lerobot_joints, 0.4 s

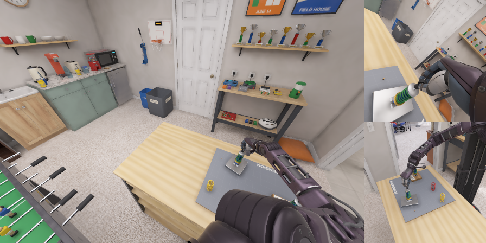R joints -48 41 55 92 53 -38 8, 215 -638 187, 15 -14 -98, 73 -65 21, 4, tips 12 30 104, 20 47 105, 5 47 105, -9 36 47, -18 35 43. Torso joints 894. Base. Head -42 38. Camera 113 -62 753, 58 -52 -62, -67 -74 0
{"j1.pos": -48.5, "j2.pos": 40.7, "j3.pos": 54.9, "j4.pos": 91.8, "j5.pos": 53.4, "j6.pos": -37.7, "j7.pos": 7.9, "grip.pos": 5, "thumb_x.pos": 11.7, "thumb_y.pos": 30.3, "thumb_z.pos": 104.0, "index_x.pos": 19.8, "index_y.pos": 46.7, "index_z.pos": 105.0, "middle_x.pos": 4.7, "middle_y.pos": 46.9, "middle_z.pos": 104.9, "ring_x.pos": -9.0, "ring_y.pos": 36.0, "ring_z.pos": 47.3, "little_x.pos": -18.4, "little_y.pos": 34.7, "little_z.pos": 43.1, "t1.pos": 894.4, "forward.pos": 0.0, "left.pos": 0.0, "turn_left.pos": 0.0, "pan.pos": -42.0, "tilt.pos": 38.2}

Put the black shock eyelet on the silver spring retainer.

{"j1.pos": -48.9, "j2.pos": 41.6, "j3.pos": 54.7, "j4.pos": 90.4, "j5.pos": 55.9, "j6.pos": -37.3, "j7.pos": 6.5, "grip.pos": 0, "thumb_x.pos": 13.6, "thumb_y.pos": 40.0, "thumb_z.pos": 100.3, "index_x.pos": 18.8, "index_y.pos": 41.9, "index_z.pos": 103.2, "middle_x.pos": 4.6, "middle_y.pos": 41.3, "middle_z.pos": 102.3, "ring_x.pos": -9.2, "ring_y.pos": 36.2, "ring_z.pos": 47.2, "little_x.pos": -18.1, "little_y.pos": 34.7, "little_z.pos": 43.0, "t1.pos": 894.4, "forward.pos": 0.0, "left.pos": 0.0, "turn_left.pos": 0.0, "pan.pos": -41.9, "tilt.pos": 38.2}
